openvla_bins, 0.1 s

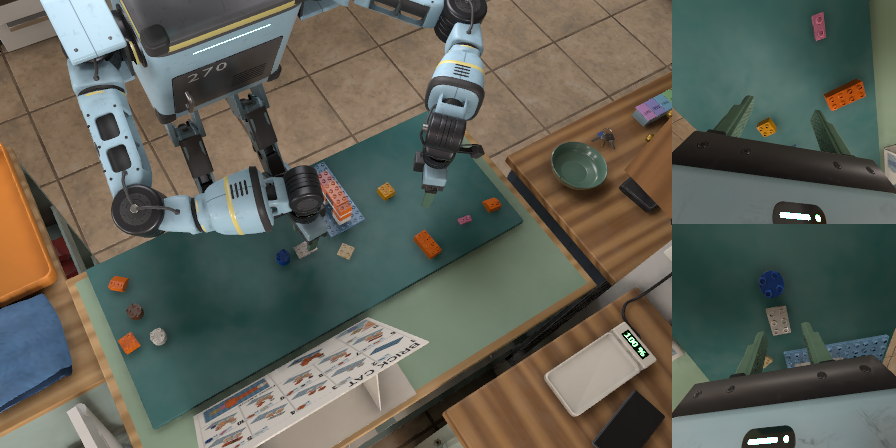R -71 27 1286, -4 46 89, -55 -75 36, 48. L 213 -88 1322, -3 46 89, -13 88 -46, 81. Base. Camera 2019, 4 -47 -88

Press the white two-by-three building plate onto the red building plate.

128 128 128 128 128 128 112 135 129 129 127 124 124 187 128 128 128
